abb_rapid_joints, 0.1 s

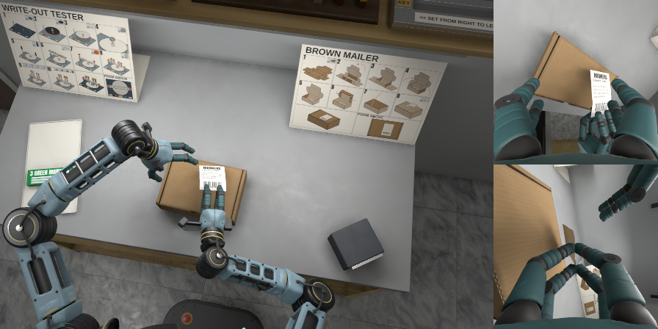R joints 44 20 -65 125 -12 -84 74, 507 22 986, 92 22 -31, 35 -17 92, 0, tips 19 -8 130, 19 4 131, -19 6 131, -19 -6 131. L joints 107 40 -96 82 -68 81 -18, 554 140 1014, 9 -31 -95, 48 -82 31, 102, tips 19 59 131, 19 -59 131, -19 -59 131, -19 59 131. Torso joints 630. Base. Camera 194 -157 2165, 33 8 -94, 19 -98 -2
T_ROB_R: MoveAbsJ [43.8,20.0,-65.3,125.3,-11.8,-84.2,74.3], vmax, fine, tool0;
T_ROB_R: g_MoveTo 0.0;
T_ROB_R: Set_thumb [18.8,-7.7,130.5];
T_ROB_R: Set_index [18.6,4.1,131.4];
T_ROB_R: Set_middle [-18.6,6.0,131.3];
T_ROB_R: Set_ring [-18.6,-5.7,131.3];
T_ROB_L: MoveAbsJ [107.1,39.6,-96.1,81.8,-67.9,80.7,-18.4], vmax, fine, tool0;
T_ROB_L: g_MoveTo 102.0;
T_ROB_L: Set_thumb [18.6,58.9,131.0];
T_ROB_L: Set_index [18.6,-59.2,131.1];
T_ROB_L: Set_middle [-18.6,-59.1,131.2];
T_ROB_L: Set_ring [-18.6,59.2,131.1];
Set_torso [630.1];
Set_base [0.0,0.0,0.0];

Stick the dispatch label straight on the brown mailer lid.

T_ROB_R: MoveAbsJ [47.3,9.1,-70.7,117.0,-18.3,-95.2,72.0], vmax, fine, tool0;
T_ROB_R: Set_thumb [18.7,-1.0,127.5];
T_ROB_R: Set_index [18.6,-8.2,124.7];
T_ROB_R: Set_middle [-18.6,-8.0,124.3];
T_ROB_R: Set_ring [-18.6,7.4,124.9];
T_ROB_L: MoveAbsJ [109.3,32.1,-99.8,75.8,-70.9,89.4,-19.7], vmax, fine, tool0;
T_ROB_L: g_MoveTo 102.3;
T_ROB_L: Set_thumb [18.6,59.1,131.0];
T_ROB_L: Set_index [18.6,-59.5,131.1];
T_ROB_L: Set_middle [-18.6,-58.7,131.1];
T_ROB_L: Set_ring [-18.6,58.8,131.0];
Set_base [0.1,0.1,0.0];
